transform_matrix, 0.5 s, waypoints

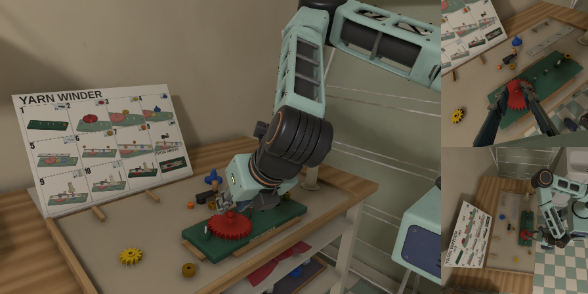R 389 196 92, 63 -24 -74, -36 -93 0, 32. Base. Camera -2 589 416, 70 -63 -34, -66 -75 4
matrix: 0.688 -0.360 0.630 0.389 -0.267 -0.933 -0.241 0.196 0.674 -0.002 -0.738 0.092; gripper: 0.032
base: 0.000 0.000 0.000

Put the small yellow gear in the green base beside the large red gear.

matrix: 0.671 -0.454 0.587 0.413 -0.343 -0.891 -0.297 0.288 0.658 -0.002 -0.753 0.112; gripper: 0.047
